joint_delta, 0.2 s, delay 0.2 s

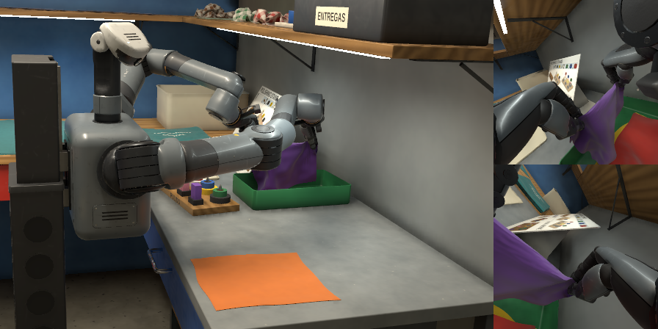R joints 95 13 -64 56 85 -38 -18, 702 241 156, 40 26 -88, 21 91 36, 0, tips 17 36 124, 24 50 125, 6 47 124, -14 43 56. L joints 129 83 -110 125 -117 92 -50, 528 243 156, 48 7 -87, -43 -85 -30, 0, tips 18 -36 124, 24 -50 125, 6 -45 123, -14 -43 56. Torso joints 458. Base. Camera -149 -1466 549, 34 91 -24, 94 -34 5

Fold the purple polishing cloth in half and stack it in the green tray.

R484523491532488496505500t505534483i498482491m500485490r500500500 L496456493492516496539501t503467484i498519491m500514491r500500500 B500500500
